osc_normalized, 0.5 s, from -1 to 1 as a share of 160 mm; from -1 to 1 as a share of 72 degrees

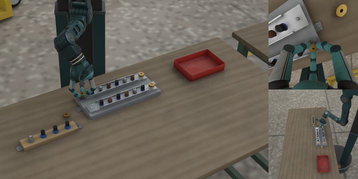R 334 9 45, 0 0 -100, -47 -88 0, 19, tips 0 -18 151, 15 9 152, -16 9 152. Base. Camera 1784 60 1229, -77 9 -63, 8 100 4

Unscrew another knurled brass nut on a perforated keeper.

[-0.001, 0.001, 0.001, -0.003, 0.003, 0.111, 0.71, 0.000, -0.069, 0.028, 0.088, 0.053, 0.045, -0.083, 0.046, 0.039, 0.000, 0.000, 0.000]
